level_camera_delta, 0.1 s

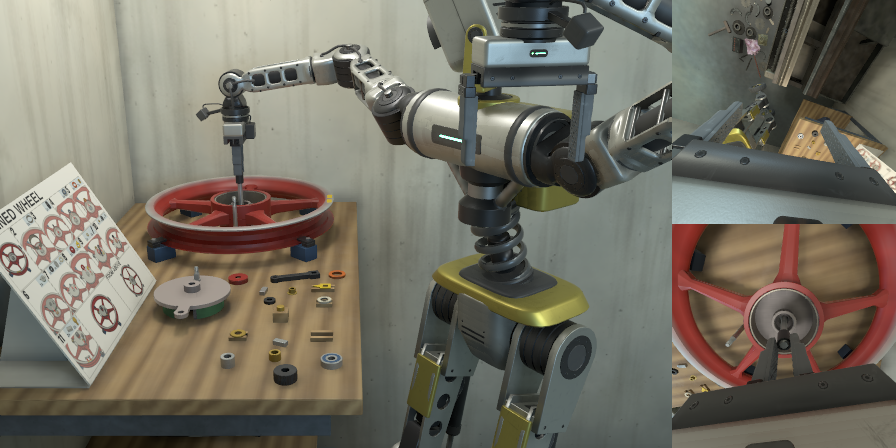R -244 447 1743, 0 100 0, 2 0 100, 18. L 200 183 777, 0 100 0, -99 0 -11, 110. Base. Camera 616, 0 32 95, 100 1 0

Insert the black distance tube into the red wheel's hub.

R501530499500500500482 L500500500 B500500500
